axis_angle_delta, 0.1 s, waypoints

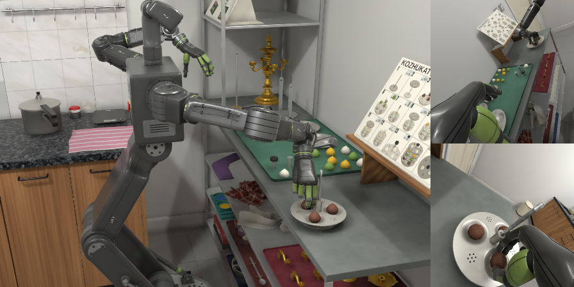R 458 -364 48, -1 -3 -100, -24 -97 4, 29, tips 15 25 124, 23 68 125, 7 68 125, -10 41 66, -21 39 59. L 231 344 313, 12 -11 -99, -72 67 -16, 96, tips 15 12 123, 21 -106 124, 4 -106 125, -13 -107 122, -28 -104 102. Base. Camera -121 -1633 800, 20 91 -37, 98 -22 -1

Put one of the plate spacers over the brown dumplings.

right rotation: -0.14 0.90 0.42 0.7; gripper: 2.7; thumb: 0.0 0.3 -0.1; index: 0.0 0.0 0.0; middle: 0.0 0.0 0.0; ring: 0.0 0.0 -0.3; little: 0.0 0.0 -0.3
left position: 0.0 0.0 0.0; rotation: 0.47 -0.88 -0.01 0.1
base: 0.0 0.0 0.0
